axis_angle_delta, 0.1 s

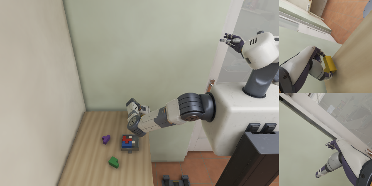R 550 -94 690, 60 79 7, 79 -61 2, 96, tips 15 -12 123, 21 106 124, 4 106 125, -13 107 122, -28 104 102. L 564 364 31, 42 -2 -91, 4 100 0, 41, tips 15 -7 124, 15 -84 126, 6 -44 74, -10 -40 66, -21 -39 60. Camera -461 461 984, 82 -4 -57, -3 -100 2

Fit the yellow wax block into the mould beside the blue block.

right position: 0.0 0.0 0.0
left position: 0.0 0.0 0.0; gripper: 2.5; thumb: 0.1 -2.1 -0.1; index: 0.2 2.0 -0.2; middle: 0.0 0.0 -0.3; ring: 0.0 0.0 -0.2; little: 0.1 0.0 -0.3
